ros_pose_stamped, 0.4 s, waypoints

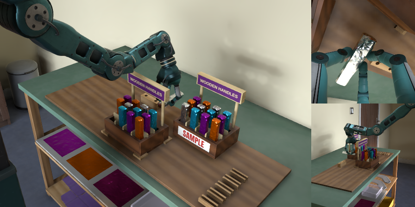R 598 5 106, 0 12 -99, -3 99 12, 26, tips 0 -32 153, 14 8 149, -13 7 152. Base. Camera -260 -766 834, 60 58 -55, 70 -71 2
pose: {position: {x: 0.5984, y: 0.0050, z: 0.1058}, orientation: {x: -0.016, y: 0.998, z: 0.062, w: 0.000}}
gripper: {position: 0.0257}
thumb: {thumb_x: 0.0000, thumb_y: -0.0324, thumb_z: 0.1528}
index: {index_x: 0.0142, index_y: 0.0082, index_z: 0.1493}
middle: {middle_x: -0.0127, middle_y: 0.0073, middle_z: 0.1518}
base: {forward: 0.0000, left: 0.0000, turn_left: 0.000}

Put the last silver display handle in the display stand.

pose: {position: {x: 0.5973, y: 0.0059, z: 0.1075}, orientation: {x: -0.017, y: 0.998, z: 0.062, w: 0.000}}
gripper: {position: 0.0107}
thumb: {thumb_x: 0.0000, thumb_y: -0.0147, thumb_z: 0.1461}
index: {index_x: 0.0151, index_y: 0.0002, index_z: 0.1477}
middle: {middle_x: -0.0055, middle_y: -0.0053, middle_z: 0.1457}
base: {forward: 0.0002, left: 0.0000, turn_left: 0.000}
